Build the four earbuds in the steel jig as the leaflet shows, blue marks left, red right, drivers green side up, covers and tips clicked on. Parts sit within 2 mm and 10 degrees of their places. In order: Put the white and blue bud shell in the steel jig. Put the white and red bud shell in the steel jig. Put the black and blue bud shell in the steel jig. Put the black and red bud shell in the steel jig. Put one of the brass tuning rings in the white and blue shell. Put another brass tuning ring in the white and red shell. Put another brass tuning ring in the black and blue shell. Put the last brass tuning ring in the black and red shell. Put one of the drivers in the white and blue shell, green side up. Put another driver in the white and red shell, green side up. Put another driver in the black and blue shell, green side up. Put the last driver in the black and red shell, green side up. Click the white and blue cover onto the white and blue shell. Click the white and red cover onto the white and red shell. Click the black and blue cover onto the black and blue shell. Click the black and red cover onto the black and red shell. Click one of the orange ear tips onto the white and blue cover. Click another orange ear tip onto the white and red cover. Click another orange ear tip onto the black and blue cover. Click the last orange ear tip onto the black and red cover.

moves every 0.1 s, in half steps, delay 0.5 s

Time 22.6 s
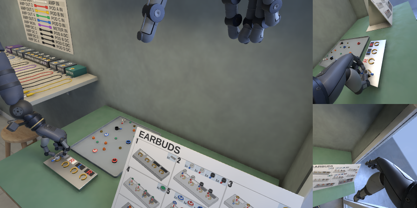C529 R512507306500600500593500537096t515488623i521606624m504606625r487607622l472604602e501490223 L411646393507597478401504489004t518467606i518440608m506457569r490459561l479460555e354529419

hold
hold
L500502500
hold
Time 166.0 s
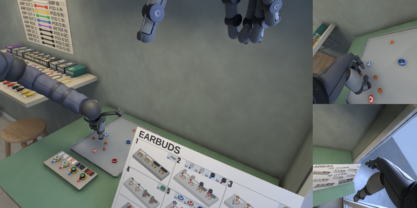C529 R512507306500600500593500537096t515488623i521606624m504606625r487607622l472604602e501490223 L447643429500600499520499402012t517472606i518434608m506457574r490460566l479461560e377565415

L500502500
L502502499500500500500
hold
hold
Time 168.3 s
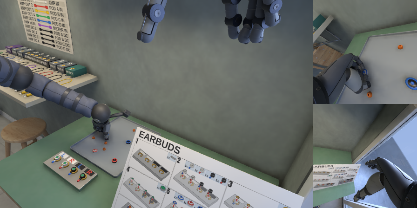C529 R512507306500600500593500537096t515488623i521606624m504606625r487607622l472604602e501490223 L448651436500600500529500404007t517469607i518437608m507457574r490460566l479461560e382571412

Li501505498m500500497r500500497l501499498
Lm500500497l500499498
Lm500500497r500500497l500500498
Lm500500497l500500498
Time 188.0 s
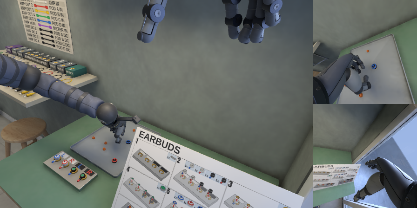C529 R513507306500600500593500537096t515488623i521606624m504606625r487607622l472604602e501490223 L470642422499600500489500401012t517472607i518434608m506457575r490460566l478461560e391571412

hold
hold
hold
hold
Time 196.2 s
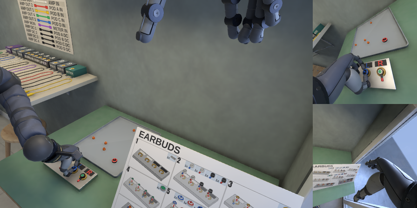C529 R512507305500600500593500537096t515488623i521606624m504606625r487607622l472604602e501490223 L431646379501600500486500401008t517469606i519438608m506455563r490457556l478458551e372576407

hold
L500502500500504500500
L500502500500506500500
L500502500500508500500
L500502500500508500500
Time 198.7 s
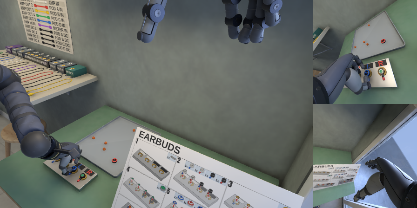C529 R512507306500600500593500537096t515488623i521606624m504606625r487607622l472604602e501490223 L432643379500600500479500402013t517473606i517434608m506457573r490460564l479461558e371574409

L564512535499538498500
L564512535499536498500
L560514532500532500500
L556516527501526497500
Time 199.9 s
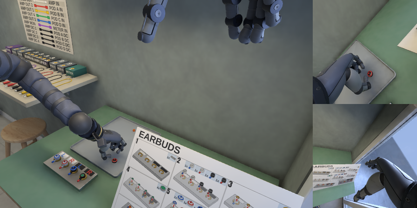C529 R513507306500600500593500537096t515488623i521606624m504606625r487607622l472604602e501490223 L466645397500600500426500432013t517473606i518434608m506456574r490460566l478461559e381566415

hold
L497506499
L497514497
L498520496500502500500
L499522498
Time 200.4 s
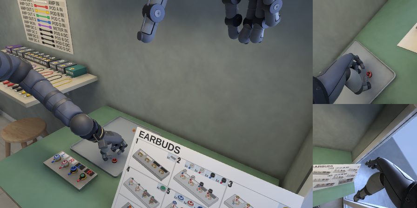C529 R512507306500600500593500537096t515488623i521606624m504606625r487607622l472604602e501490223 L466646397500600500426500433013t517473606i518434608m506456574r490460566l478461559e381566415

L499520498
L500514500
L500506500
L500502500
hold
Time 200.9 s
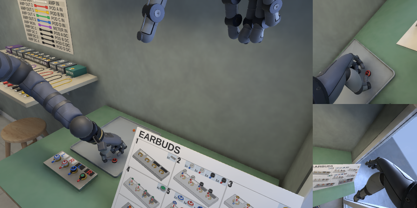C529 R512507306500600500593500537096t515488623i521606624m504606625r487607622l472604602e501490223 L466649397500600500426500433013t517473606i518434608m506456574r490460566l478461559e381568414

hold
L500500500t500496500i500504500
Lt500495500i500505500
hold
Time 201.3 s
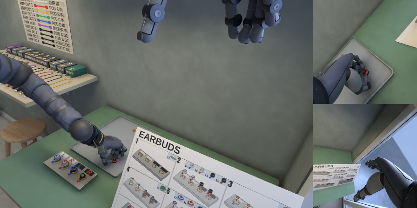C529 R512507306500600500593500537096t515488623i521606624m504606625r487607622l472604602e501490223 L466651396500600500426500433013t517473606i518434608m506456574r490460566l478461559e381569414

Li500505500
Lt500502499i500501499
Lt501499498i501504498m500500498r500500498l501500498
Lm500500497r500500497
Lt501497499i501504499m500500497l501500497
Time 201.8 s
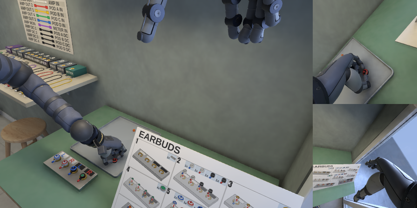C529 R512507306500600500593500537096t515488623i521606624m504606625r487607622l472604602e501490223 L466651396500600500426500433007t517469607i518437608m506456574r490460566l478461559e381569414

Lt500497499m500500497r500500497
Lm500500497r500500497l500500498
Lm500500497l500500498
Lm500500497r500500497l500500498
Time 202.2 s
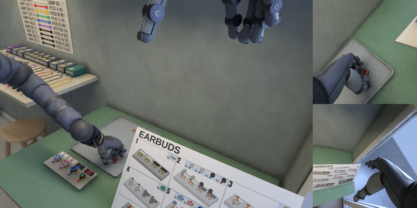C529 R512507306500600500593500537096t515488623i521606624m504606625r487607622l472604602e501490223 L466651396500600500426500433008t518470606i518439607m506456573r490460565l479461558e381569414

hold
Lm500500497r500499498l500499498
hold
L500500500
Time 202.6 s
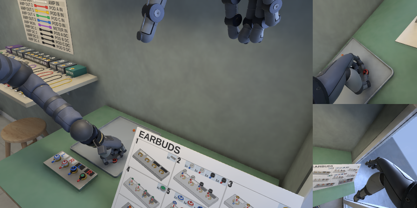C529 R512507306500600500593500537096t515488623i521606624m504606625r487607622l472604602e501490223 L465651396500600500426500433007t518469606i518438608m507456568r490460561l479461555e381569414

L500488500m500499500r500499499l500499499e503488507
L499472498
L491456489
L476448476
L456454456
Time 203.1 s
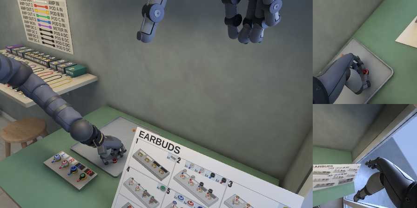C529 R512507306500600500593500537096t515488623i521606624m504606625r487607622l472604602e501490223 L465651396500600500426500433007t518469607i518438608m507456565r490459558l478460553e381569414

L439468437
L431480428
L431488428
L439498437
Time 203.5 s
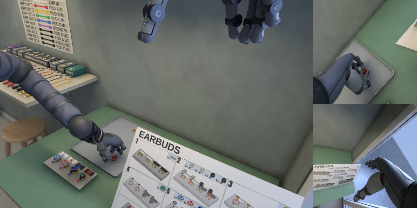C529 R513507306500600500593500537096t515488623i521606624m504606625r487607622l472604602e501490223 L464644395500600500426500433007t518469607i518438608m507455565r490458557l478459552e380564416

L451506450e490512492
L471516469
L487522486
L497518497
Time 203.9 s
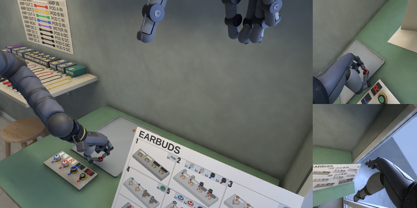C529 R512507306500600500593500537096t515488623i521606624m504606625r487607622l472604602e501490223 L453638384500600500426501433007t518469607i518438608m507455565r490458557l478459552e375564416

L500510500498500501500
hold
hold
hold
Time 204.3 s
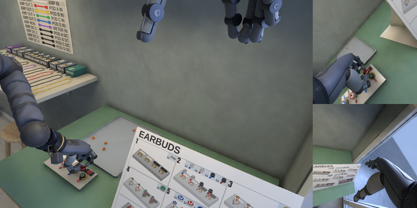C529 R512506306500600500593500538096t515488623i521606624m504606625r487607622l472604602e501490223 L443639373500600500426501433007t518469607i518438608m507455565r490458557l478459552e372566414

hold
hold
hold
hold
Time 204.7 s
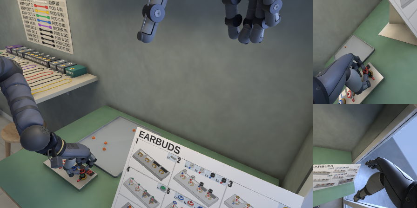C529 R512507306500600500593500537096t515488623i521606624m504606625r487607622l472604602e501490223 L442642373500600500426500433007t518469607i518438608m507455565r490458557l478459552e372567413

L499506498
L497514499
L497514499
L499510498
L500506500
L500506500
hold
L499502498
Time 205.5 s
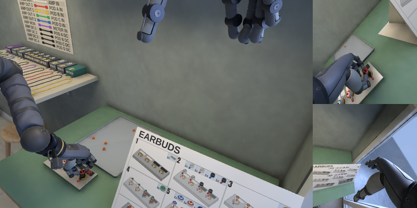C529 R512507306500600500593500537096t515488623i521606624m504606625r487607622l472604602e501490223 L442644372500600500426500433007t518469607i518438608m507455565r490458557l478459552e372568413

hold
hold
hold
Lt500495497i501507496
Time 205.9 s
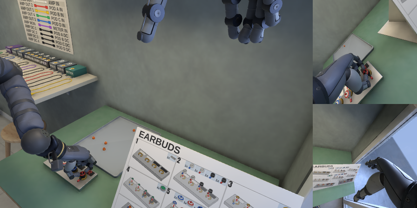C529 R512507306500600500593500537096t515488623i521606624m504606625r487607622l472604602e501490223 L442645372500600500426500433007t518469607i518438608m507455565r490458557l478459552e372569412

L500500500t500491495i502511494
L500502500t500490495m500500499r499499499
L500504500t500489495i502512494l500500499
L500506500m500500498
L500508500r500499499
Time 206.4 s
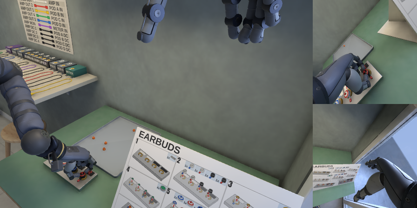C529 R512507306500600500593500537096t515488623i521606624m504606625r487607622l472604602e501490223 L442645372500600500426500433007t518469607i518438608m507455565r490458557l478459552e372569412

L500510500
L500514500
L498516501
L498516501
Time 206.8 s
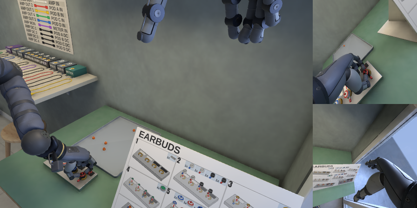C529 R512507306500600500593500537096t515488623i521606624m504606625r487607622l472604602e501490223 L442646372500600500426500433007t517469607i519438608m507455564r490457557l478459551e372569412

hold
hold
L498508501
L498502501
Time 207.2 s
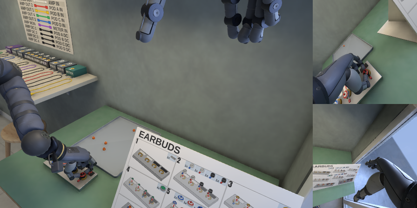C529 R512506305500600500593500537096t515488623i521606624m504606625r487607622l472604602e501490223 L442646372500600500426500433007t517469606i518438608m507455563r490457556l478459551e372569412

L498500501
hold
hold
Lt501492496i501509496
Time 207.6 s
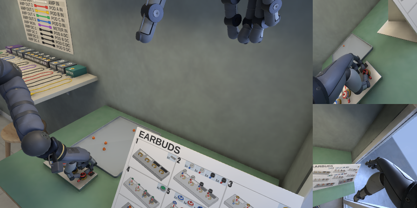C529 R512507305500600500593500537096t515488623i521606624m504606625r487607622l472604602e501490223 L442646372501600500426500433007t517469606i518438608m507455563r490457556l478459551e372569412

L498500501t500497499i500503499
Lt500501500i500499500
Lt500503500i500498500
Lt500504501i500496500
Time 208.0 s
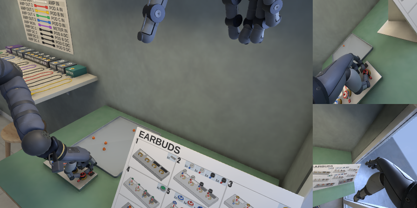C529 R512507306500600500593500537096t515488623i521606624m504606625r487607622l472604602e501490223 L442646372500600500426500433007t517469607i518438608m507455563r490457556l478459551e372569412

Lt500503500
Lt500501500m500501505r500502503l500500503
Lm500502507r500501503l500501503
L500496500t501495500i500503500m500501511r500502509l501502508
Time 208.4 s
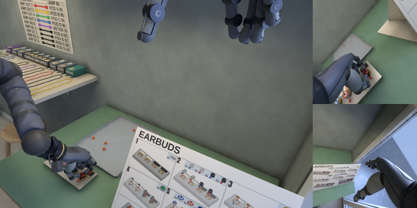C529 R513507306500600500593500537096t515488623i521606624m504606625r487607622l472604602e501490223 L442646372500600500426500433009t517470607i518438608m507455563r490457556l478459551e372569412

L500486500t501497499i500503499m500500507
L501472502t501497499
L506462517t500498499i500503499
L511460539t501495497i501506497m500500497r500500498l500500498
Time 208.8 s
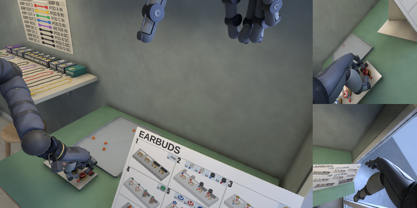C529 R512507306500600500593500537096t515488623i521606624m504606625r487607622l472604602e501490223 L442646372500600500426500433013t517473607i518434608m507456565r490458558l478459552e372569412

L516472565t500501500i500501500m499500500r500500501l501500500
L521486585t500497499i500504499m500500499r500500499l500500499
L521496596t499502502i499497502m500500502r500500502l500500501
L522500598t500501501l500500501
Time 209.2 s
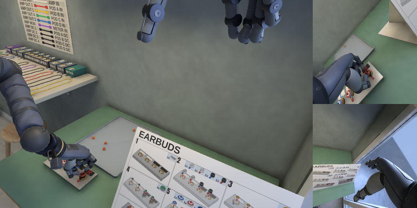C529 R512507306500600500593500537096t515488623i521606624m504606625r487607622l472604602e501490223 L442642373500600500426500433007t518469606i518437607m507457574r490459565l479461559e372568413

L523504595t500502501
L521510591
L518520575
L513530553e510502502
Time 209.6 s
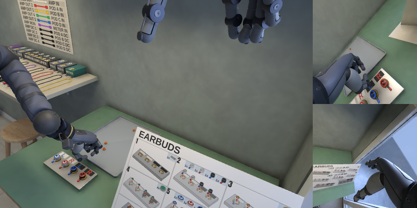C529 R512507306500600500593500537096t515488623i521606624m504606625r487607622l472604602e501490223 L446637388500600500426500433002t518466605i518441606m506457573r490459565l479461559e369557417

L505534526
L501528508
L499518498
L499508498
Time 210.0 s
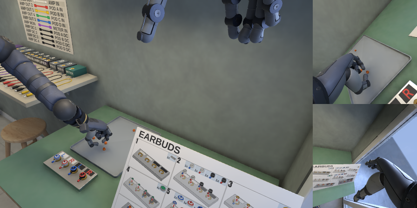C529 R512507306500600500593500537096t515488623i521606624m504606625r487607622l472604602e501490223 L451639409500600500426499433006t518468606i518438608m506457574r490459566l479461560e368550420

hold
hold
hold
hold
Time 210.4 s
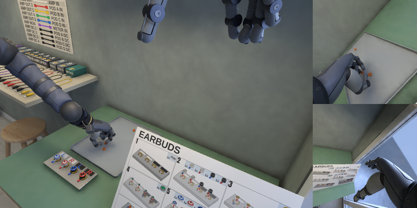C529 R512507306500600500593500537096t515488623i521606624m504606625r487607622l472604602e501490223 L452645413500600500426500433006t518468606i518438608m506457574r490459566l479461560e369551420

hold
L499506498
L499514498
L499520498
L500520500
L500518500
L500512500
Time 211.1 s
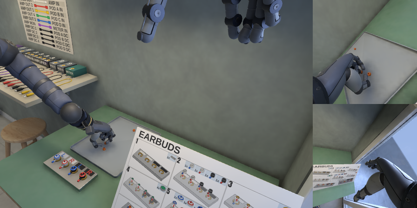C529 R512507306500600500593500537096t515488623i521606624m504606625r487607622l472604602e501490223 L451646413500600500426500433006t518468606i518438608m506457574r490459566l479461560e370552419

L499506498
L499504498
hold
L500500500
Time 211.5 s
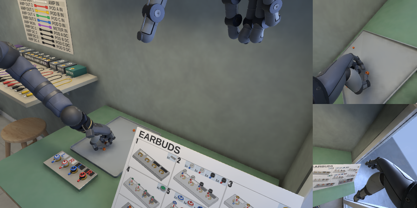C529 R512507306500600500593500537096t515488623i521606624m504606625r487607622l472604602e501490223 L451649413500600500426500433006t518468606i518438608m506457574r490459566l479461560e370555419

hold
hold
Lt500495500i501505500
hold
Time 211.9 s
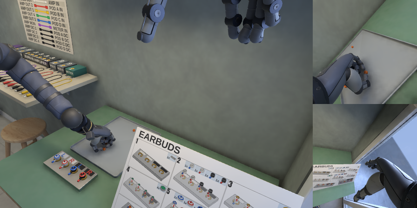C529 R512507306500600500593500537096t515488623i521606624m504606625r487607622l472604602e501490223 L451651412500600500426500433006t518468606i518438608m506457574r490459566l479461560e371556418

Li501505500
Li500505500
Lt500501499i500502499m500500499r500500499l500500499
Lm500500498r500500497l500500498
Lt500498498i500503498m500500497l501500497
Li500502499m500500497r500500497
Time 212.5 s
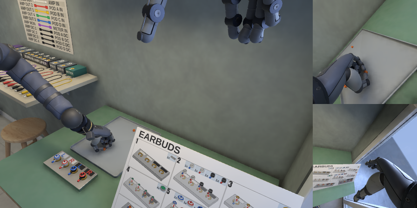C529 R512507306500600500593500537096t515488623i521606624m504606625r487607622l472604602e501490223 L451651412500600500426500433000t518464607i519442608m506457574r490459566l479461560e371556418

Ll500499498
Lm500499498r500500498
hold
hold
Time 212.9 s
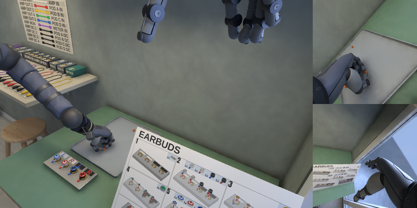C529 R512507306500600500593500537096t515488623i521606624m504606625r487607622l472604602e501490223 L451651413500600500426500433000t518466606i519443608m506457573r490459564l478461558e371556418

L500486500
L500470500502496499500
L497450499502486499500
L489440494500476500500
L465444481500462500500
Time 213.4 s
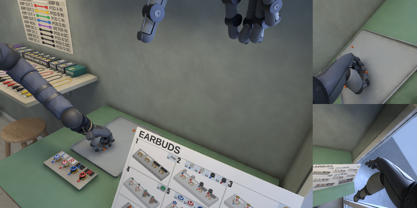C529 R512507306500600500593500537096t515488623i521606624m504606625r487607622l472604602e501490223 L451651413500600500426500433000t518465606i518443608m507456569r490459562l478460556e371556418

L440454470500448500500
L427474465500442500500
L425490464498442501500i500501500
L429500464499444503500t500499502i500502501m500501505r500500505l501501504
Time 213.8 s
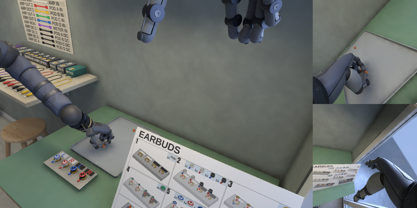C529 R512507306500600500593500537096t515488623i521606624m504606625r487607622l472604602e501490223 L451645412500600501429501430000t518465606i518443608m507456569r490459562l478460556e370553419

L455502478501464502500t500497502i500504501
Lt500497501
L499502498t500495500r500500501
Lt500499499i500502499
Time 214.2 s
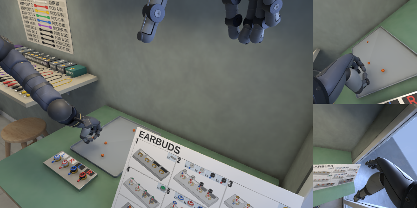C529 R512507306500600500593500537096t515488623i521606624m504606625r487607622l472604602e501490223 L438635406501600500462501408000t518463605i519445607m507456569r490459562l478460556e366550419

Lt500498498i501503498m500499499r500500498l500500498
L500498500m500500498
L500496500t500501499i500499499m500500499l500500499
L500494500t500506500i499493500m500500501r500500501l500500501
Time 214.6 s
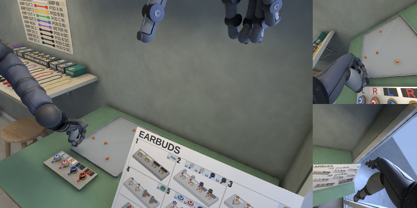C529 R512507306500600500593500537096t515488623i521606624m504606625r487607622l472604602e501490223 L431635402500600501482501402000t518461607i519448609m507457574r490460566l479461560e366552418

Lt500508502i498490500
Lt500506501
hold
Li500498500
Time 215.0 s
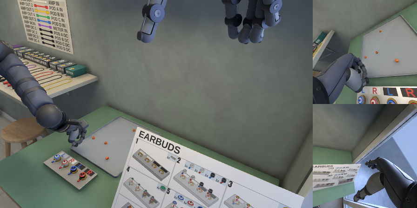C529 R512507306500600500593500537096t515488623i521606624m504606625r487607622l472604602e501490223 L431635402500600500482500402000t517460606i519449608m507457573r490460565l479461558e366553418

hold
hold
L512502497500498500500
L527502497500494500500
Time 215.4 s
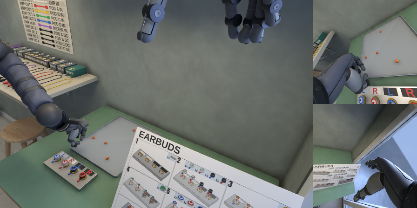C529 R512507306500600500593500537096t515488623i521606624m504606625r487607622l472604602e501490223 L431634402500600500482500402004t517467607i518440608m507457574r490460566l479461559e366552418

L543504494500488500500
L558506492500482500500
L570508490500476500500
L577510490500472500500
L572510490500474500500
